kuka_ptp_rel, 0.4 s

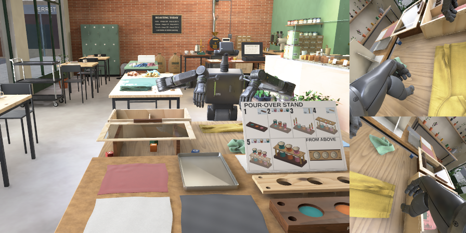R joints 101 43 -69 118 -116 100 -107, 502 -152 959, 0 0 -100, 100 -9 0, 30, tips 15 24 124, 21 69 125, 4 69 125, -13 70 122, -28 72 109. L joints 98 37 -67 93 79 -77 17, 582 108 961, -1 0 -100, -79 61 1, 26, tips 16 -28 123, 21 -69 126, 4 -69 125, -13 -70 121, -28 -72 109. Torso joints 176. Base. Camera 2414 -112 1391, -96 -11 -26, -11 99 0

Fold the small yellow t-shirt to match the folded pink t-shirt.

R: PTP_REL {A1 1.83, A2 -0.72, A3 -3.37, A4 2.42, A5 0.05, A6 2.12, A7 7.98}
R: GRIP(30.3)
L: PTP_REL {A1 -1.07, A2 -6.02, A3 1.16, A4 -7.45, A5 5.86, A6 1.37, A7 -15.79}
L: GRIP(29.3)
